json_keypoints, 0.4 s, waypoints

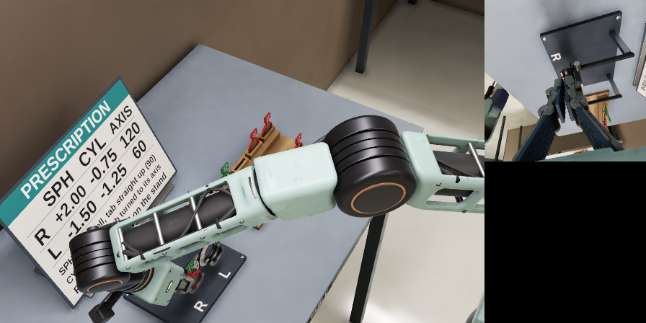R 535 282 120, -1 -50 -86, 100 -2 0, 2. Base. Camera 139 723 1044, 35 -58 -74, -86 -51 -2
{"arm": {"points": [536.0, 342.1, 223.4, 523.9, 282.0, 119.7, 545.7, 281.6, 119.7]}, "base": [0.0, 0.0, 0.000]}

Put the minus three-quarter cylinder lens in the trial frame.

{"arm": {"points": [536.4, 341.3, 223.9, 517.6, 282.1, 119.8, 552.0, 281.5, 119.6]}}
